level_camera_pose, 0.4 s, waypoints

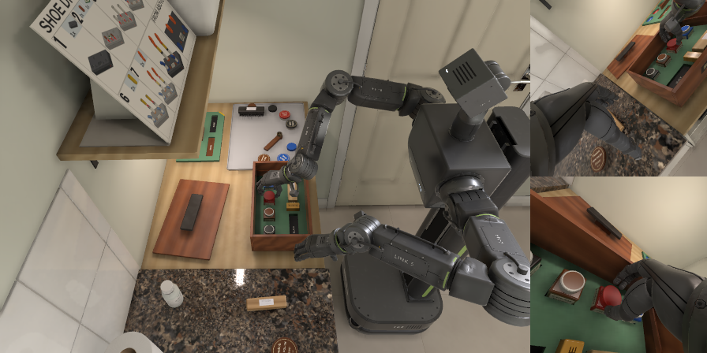R -18 1023 745, -9 100 3, -96 -9 27, 38, tips 12 14 104, 20 65 105, 6 65 105, -8 36 47, -18 35 43. L 113 898 446, 0 100 0, 97 0 -26, 81, tips 13 10 103, 18 -89 104, 3 -90 105, -11 -90 102, -24 -88 86. Base. Camera 1088, -2 78 63, 100 3 0
R496756436491600503404491527038t500500500i500500500m500500500r500500500l500500500 L528725361500600500597500474081t500500500i500500500m500500500r500500500l500500500 B500500500

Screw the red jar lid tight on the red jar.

R496754436490599496405489470046t500496500i500503500m500503500r500499506l500498505 L528724361500600500597500474081
